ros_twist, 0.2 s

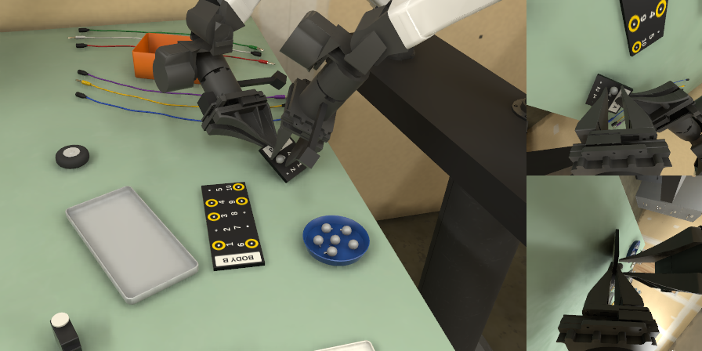R 450 -68 35, -15 85 -50, -25 46 85, 5. L 456 -26 40, 25 -47 -85, 80 -39 45, 24. Camera 776 644 563, -32 -73 -60, -93 38 3

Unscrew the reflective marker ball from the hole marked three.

right_twist: {linear: {x: 0.000, y: 0.000, z: 0.000}, angular: {x: 0.00, y: 0.00, z: 0.00}}
right_gripper: {position: 0.000}
left_twist: {linear: {x: -0.010, y: 0.008, z: -0.011}, angular: {x: 0.47, y: -0.80, z: -1.53}}
left_gripper: {position: 0.024}
